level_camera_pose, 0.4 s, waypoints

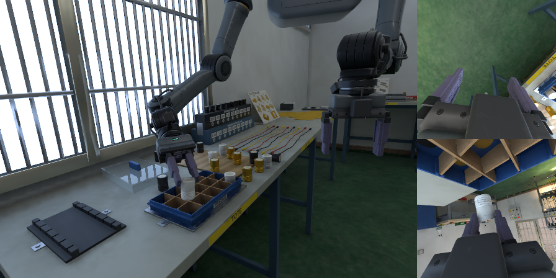R -66 220 520, 33 58 -74, 91 0 41, 34. L 313 162 496, 0 100 0, -96 0 27, 94. Base. Camera 332, -1 24 97, 100 6 0
R483555380533558426591500541034 L578540374500600500404500527094 B500500500

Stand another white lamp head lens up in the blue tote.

R483559380533558426591500541025
